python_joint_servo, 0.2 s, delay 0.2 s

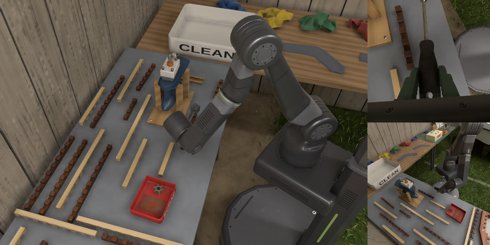R joints -55 44 103 -27 58 151, 388 218 123, 13 -51 -85, -97 -24 0, 31. Torso joints 439. Base. Camera -104 866 1115, 43 -52 -74, -77 -64 0
arm.servo_j([-0.964, 0.760, 1.799, -0.479, 1.018, 2.635])
arm.gripper.move(0.031)
torso.move(0.439)
base.move(0.000, 0.000, 0.000)

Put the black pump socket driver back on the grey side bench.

arm.servo_j([-1.055, 0.982, 1.862, -0.674, 0.905, 2.850])
arm.gripper.move(0.000)
